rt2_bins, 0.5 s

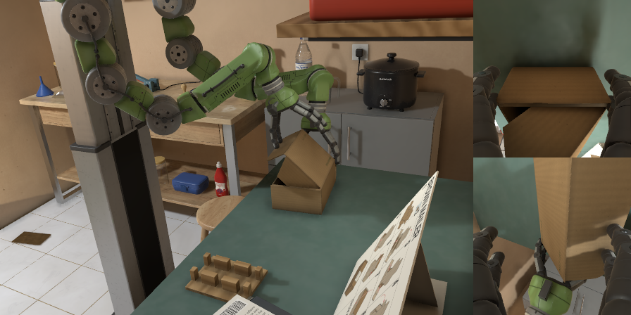R 519 93 194, 40 11 -91, -91 -5 -41, 126, tips 19 -74 146, 18 74 146, -18 74 147, -18 -74 146. L 528 206 68, 1 -26 -97, 100 3 0, 126, tips 18 72 147, 18 -72 147, -18 -78 144, -18 79 144. Base. Camera 911 -1050 672, -43 81 -41, 90 43 -9

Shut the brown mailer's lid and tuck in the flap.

0 150 129 100 127 149 128 0 128 128 128 128 128 128 128 128 128 128 128 128 128 128 128 128 128 128 0 128 128 128 128 128 128 128 128 128 128 128 128 128 128 128
